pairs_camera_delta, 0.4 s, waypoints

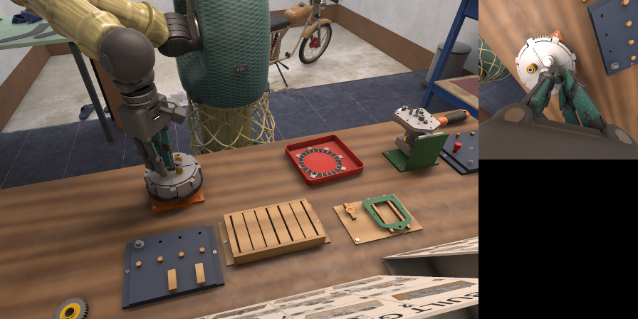R -172 3 649, 5 76 65, -52 58 -63, 15. Base. Camera 529, -4 -76 -65

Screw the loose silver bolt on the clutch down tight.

position x=+0 y=-7 z=-5 rotation rx=-1.1 ry=-17.3 rz=-14.8 | base forward=+0 left=+0 turn_left=+0.0
